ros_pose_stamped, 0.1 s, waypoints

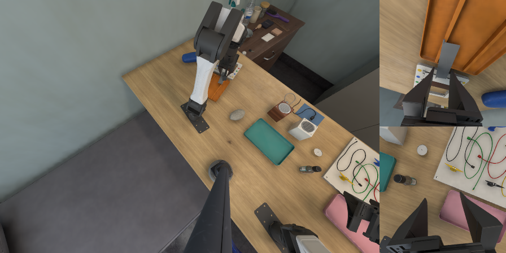R 343 -325 114, 39 23 -89, 63 -77 8, 75. L 359 432 24, 22 13 -97, -55 83 -1, 37. Camera -129 48 620, 20 32 -92, 85 -53 0
right_pose: {position: {x: 0.3428, y: -0.3252, z: 0.1139}, orientation: {x: -0.912, y: -0.336, z: -0.231, w: 0.041}}
right_gripper: {position: 0.0750}
left_pose: {position: {x: 0.3587, y: 0.4321, z: 0.0238}, orientation: {x: -0.287, y: 0.949, z: 0.031, w: 0.124}}
left_gripper: {position: 0.0369}

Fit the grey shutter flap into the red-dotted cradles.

left_pose: {position: {x: 0.3591, y: 0.4323, z: 0.0242}, orientation: {x: -0.286, y: 0.949, z: 0.031, w: 0.128}}
left_gripper: {position: 0.0288}
